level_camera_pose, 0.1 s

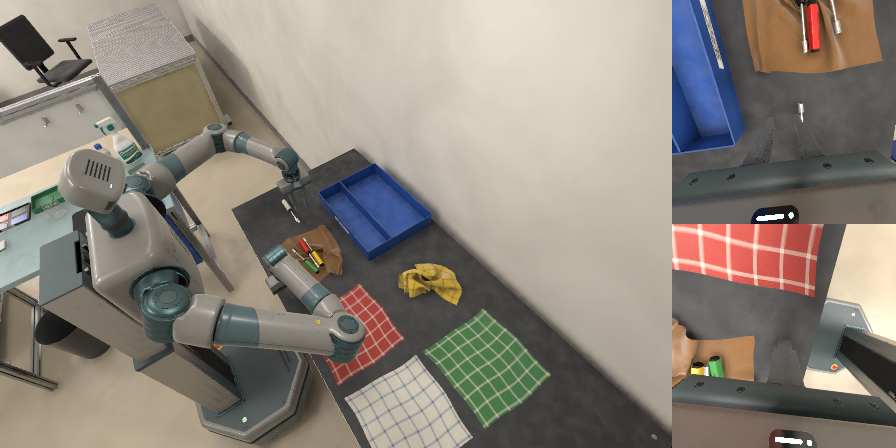R -308 1138 607, 0 100 0, -84 1 -54, 0. L -297 1078 1008, 0 100 -1, -86 0 -51, 35. Base. Camera 1150, -10 77 63, 99 13 0
R423784402500600500416501446000 L426769502500600499414500449035 B500500500

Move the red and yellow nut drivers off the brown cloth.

R423784402500600500416500446000 L426769500
